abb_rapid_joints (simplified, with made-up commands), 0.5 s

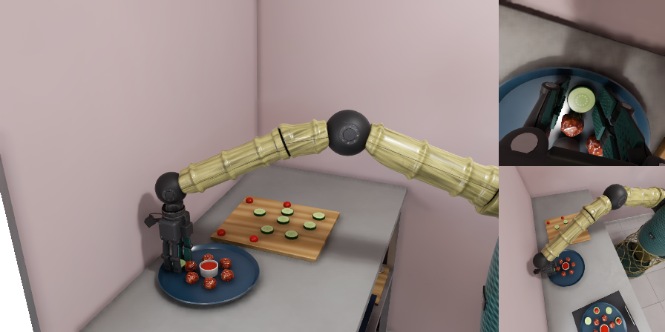R joints 115 -5 19 49 -17 -68 25, 986 -26 826, -1 -1 -100, -10 -99 1, 45. Torso joints 481. Base. Camera 383 1049 1659, 31 -86 -41, -94 -33 -1
MoveAbsJ [114.7,-4.9,19.3,49.4,-17.4,-67.5,25.4], v10, fine, tool0;
g_MoveTo 45.2;
Set_torso [480.6];
Set_base [0.0,0.0,0.0];

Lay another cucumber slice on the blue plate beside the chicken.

MoveAbsJ [116.6,-4.7,19.4,49.7,-16.8,-69.2,25.5], v30, fine, tool0;
g_MoveTo 44.8;
